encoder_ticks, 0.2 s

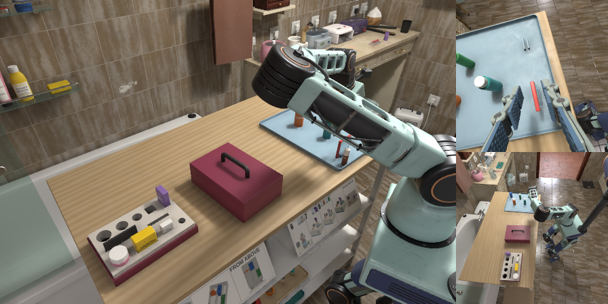R joints -24 63 -91 125 -120 -47 13, 272 -374 150, -15 -46 -88, -95 31 0, 34. Torso joints 382. Base. Camera 126 610 706, 44 -67 -60, -85 -53 -3
1779,2763,1018,3473,687,1516,2193,34,382,0,0,2048

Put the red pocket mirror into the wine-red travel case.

1788,2777,1058,3481,719,1542,2197,34,382,0,0,2048
